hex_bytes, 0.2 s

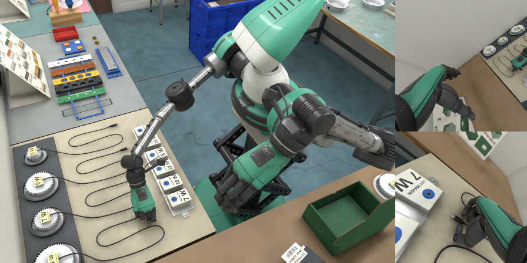R -130 1087 609, -1 100 1, 42 1 -91, 14, tips 17 26 106, 17 67 107, 6 43 74, -10 40 66, -21 40 60. L 126 584 394, 0 100 0, 90 0 43, 96, tips 15 12 123, 21 -106 124, 4 -106 125, -13 -107 122, -28 -104 102. Base. Camera 1089, 3 72 69, 100 -5 0

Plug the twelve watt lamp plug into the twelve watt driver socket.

8017FC845800800800D9C800800800800800800800800800800800800800800800800800800800800800000800800800800800800800800800800800800800800800800800800
